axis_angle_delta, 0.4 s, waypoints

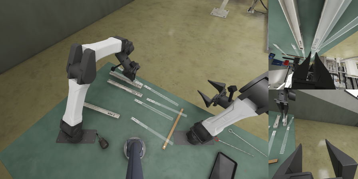R 292 -374 932, 81 54 -21, 58 -69 44, 75. L 400 18 857, -32 -53 -78, 86 -51 0, 14. Camera -88 1 1435, 58 1 -82, 1 -100 0

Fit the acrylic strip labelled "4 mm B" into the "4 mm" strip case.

right position: 0.0 0.0 0.0
left position: 0.9 0.6 -0.9; rotation: 0.12 0.48 -0.87 0.3; gripper: 0.4
